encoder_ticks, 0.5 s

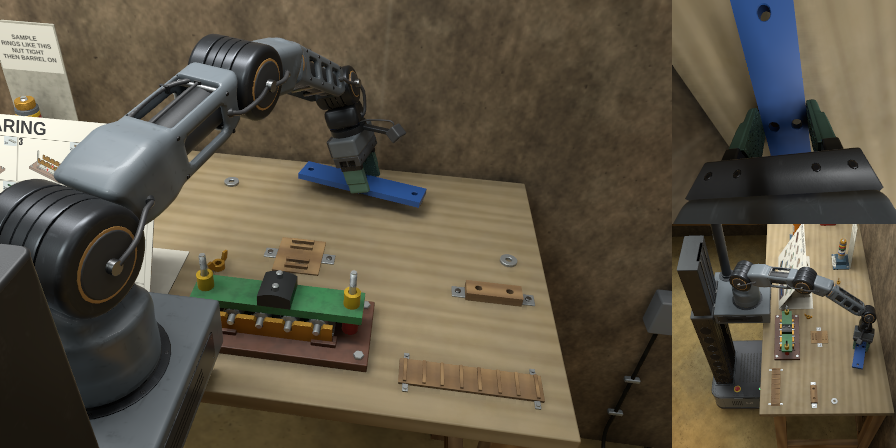R joints 18 72 47 -23 61 -82, 633 -256 898, -9 -34 -94, -97 25 0, 52. Torso joints 584. Base. Camera -349 -308 1522, 80 9 -60, 13 -99 3
2253,2870,2586,1782,2745,1113,52,584,0,0,2048

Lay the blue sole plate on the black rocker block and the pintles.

2256,2800,2686,1806,2793,1331,42,585,0,0,2048
